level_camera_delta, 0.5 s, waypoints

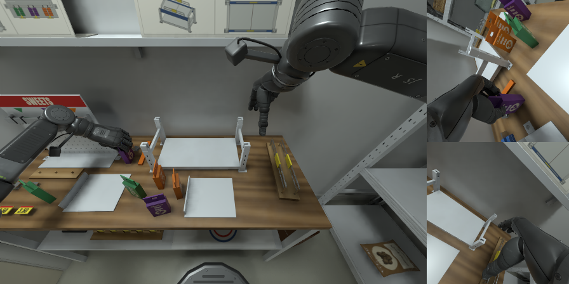R 119 214 326, 0 100 0, 0 0 100, 96, tips 15 -12 123, 21 106 124, 4 106 125, -13 107 122, -28 104 102. L -392 444 432, -1 93 37, -100 -4 6, 18, tips 16 -30 124, 21 -63 126, 4 -62 125, -13 -58 122, -28 -59 109. Base. Head 0 37. Camera 524, 0 68 73, 100 0 0

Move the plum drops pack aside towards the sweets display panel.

R501500500 L500481500501500500485t501488497i500508498m500502499r500503499l500500500 B500500500 E500500
